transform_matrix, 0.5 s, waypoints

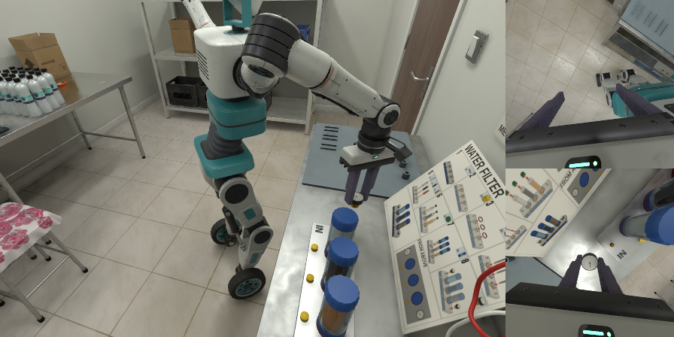R 219 -536 118, -1 0 -100, -100 8 1, 38. L 223 298 377, 0 0 -100, 0 -100 0, 128. Base. Camera -235 -951 633, 27 76 -59, 93 -36 -3
right matrix: -0.077 -0.997 -0.008 0.219 -0.997 0.077 0.001 -0.536 -0.001 0.008 -1.000 0.118; gripper: 0.038
left matrix: 1.000 0.001 0.000 0.223 0.001 -1.000 0.000 0.298 0.000 0.000 -1.000 0.377; gripper: 0.128
base: 0.000 0.000 0.000

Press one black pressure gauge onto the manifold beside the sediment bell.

right matrix: -0.124 -0.992 -0.011 0.151 -0.992 0.124 -0.004 -0.566 0.005 0.010 -1.000 0.118; gripper: 0.028
left matrix: 1.000 0.001 0.001 0.223 0.001 -1.000 0.000 0.298 0.001 0.000 -1.000 0.377
